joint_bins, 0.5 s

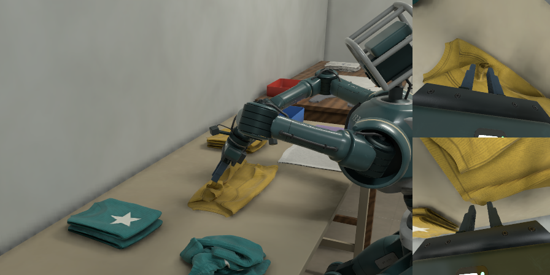R joints 103 34 -108 102 -111 67 -105, 555 -129 51, 50 0 -87, 0 100 0, 27. L joints 112 31 -114 107 74 -76 99, 521 144 70, 46 18 -87, 36 -93 0, 27. Torso joints 243. Base. Camera -97 1527 676, 41 -86 -30, -90 -43 0

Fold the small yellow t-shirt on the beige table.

123 104 143 57 193 154 62 62 115 123 146 68 186 128 27 62 128 128 128 128
